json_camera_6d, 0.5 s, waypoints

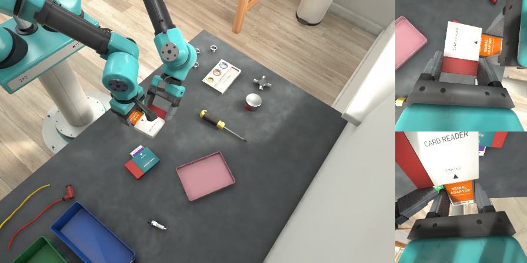R -211 -56 877, -7 49 87, -49 74 -46, 53. L -127 -65 885, -41 88 25, -87 -46 18, 70. Camera 1708, 7 -48 -88
{"right": {"position": [-0.211, -0.056, 0.877], "rotation": [0.869, 0.458, -0.189, -0.491, 0.743, -0.455], "gripper": 0.053}, "left": {"position": [-0.127, -0.065, 0.885], "rotation": [-0.275, 0.145, -0.950, -0.869, -0.461, 0.181], "gripper": 0.070}}

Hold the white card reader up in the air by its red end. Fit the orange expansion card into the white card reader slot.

{"right": {"position": [-0.210, -0.055, 0.876], "rotation": [0.869, 0.457, -0.190, -0.491, 0.743, -0.456], "gripper": 0.068}, "left": {"position": [-0.127, -0.066, 0.885], "rotation": [-0.276, 0.147, -0.950, -0.867, -0.464, 0.181], "gripper": 0.060}}
